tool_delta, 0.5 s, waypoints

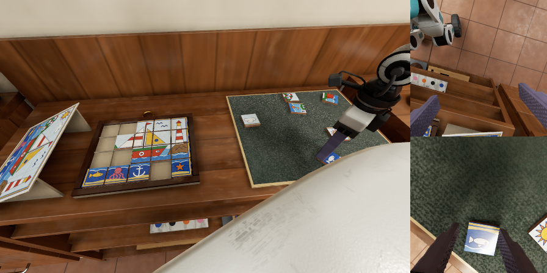R 360 416 302, 0 100 0, 77 0 64, 63. L -416 182 -74, 0 100 0, -87 0 -50, 128. Base. Head -30 50. Camera 466, 0 77 64, 100 0 0

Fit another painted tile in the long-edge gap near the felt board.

R480508505500500505500 L500500500 B500500500 E501499
